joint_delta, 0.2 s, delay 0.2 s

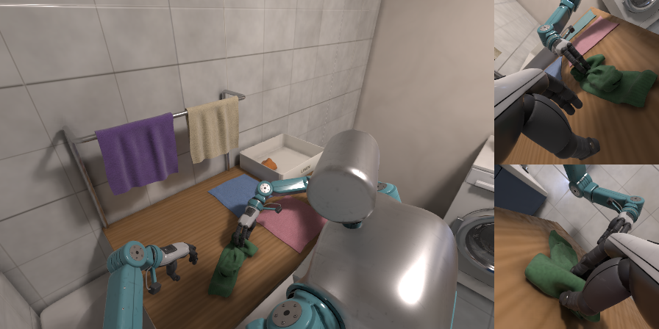R joints 74 38 -73 95 122 -49 -66, 478 -16 23, -6 45 -89, -12 88 46, 11, tips 15 30 124, 21 55 126, 4 56 126. L joints 71 57 -48 99 111 -76 -53, 506 218 88, 1 -17 -99, -6 98 -17, 50, tips 15 -14 125, 21 -79 126, 4 -79 126. Torso joints 185. Base. Camera 30 456 762, 57 -64 -51, -75 -66 -1

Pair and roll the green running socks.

R592500441524445482601489t500511497i499493498m500495498 L501501500501500500501499t500500500i500500500m500500500
